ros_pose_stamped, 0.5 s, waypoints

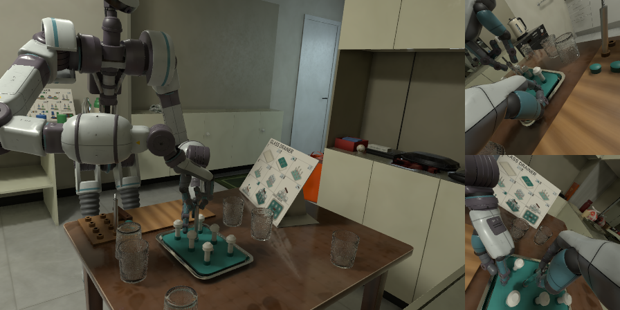R 593 132 146, 1 2 -100, 25 97 2, 5, tips 21 40 153, 26 76 154, 9 55 88. L 463 175 24, 3 -3 -100, -91 41 -4, 0, tips 45 -95 117, 40 -136 149, 8 -50 80. Base. Camera 1494 -330 572, -81 53 -24, 53 85 7
right_pose: {position: {x: 0.5935, y: 0.1325, z: 0.1456}, orientation: {x: 0.126, y: 0.992, z: 0.009, w: 0.003}}
right_gripper: {position: 0.0052}
right_thumb: {thumb_x: 0.0210, thumb_y: 0.0397, thumb_z: 0.1528}
right_index: {index_x: 0.0258, index_y: 0.0758, index_z: 0.1543}
right_middle: {middle_x: 0.0085, middle_y: 0.0548, middle_z: 0.0880}
left_pose: {position: {x: 0.4627, y: 0.1749, z: 0.0242}, orientation: {x: -0.544, y: 0.839, z: -0.019, w: 0.005}}
left_gripper: {position: 0.0000}
left_thumb: {thumb_x: 0.0447, thumb_y: -0.0955, thumb_z: 0.1172}
left_index: {index_x: 0.0402, index_y: -0.1360, index_z: 0.1495}
left_middle: {middle_x: 0.0076, middle_y: -0.0499, middle_z: 0.0800}
base: {forward: 0.0000, left: 0.0000, turn_left: 0.000}

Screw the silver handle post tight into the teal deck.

right_pose: {position: {x: 0.5942, y: 0.1329, z: 0.1452}, orientation: {x: 0.126, y: 0.992, z: 0.015, w: 0.004}}
right_gripper: {position: 0.0000}
right_thumb: {thumb_x: 0.0139, thumb_y: 0.0542, thumb_z: 0.1522}
right_index: {index_x: 0.0330, index_y: 0.0615, index_z: 0.1527}
right_middle: {middle_x: 0.0085, middle_y: 0.0548, middle_z: 0.0881}
left_pose: {position: {x: 0.4604, y: 0.1762, z: 0.0143}, orientation: {x: -0.543, y: 0.840, z: 0.007, w: -0.010}}
left_thumb: {thumb_x: 0.0449, thumb_y: -0.0959, thumb_z: 0.1170}
left_index: {index_x: 0.0382, index_y: -0.1261, index_z: 0.1534}
left_middle: {middle_x: 0.0076, middle_y: -0.0499, middle_z: 0.0799}
base: {forward: -0.0004, left: -0.0005, turn_left: 0.000}
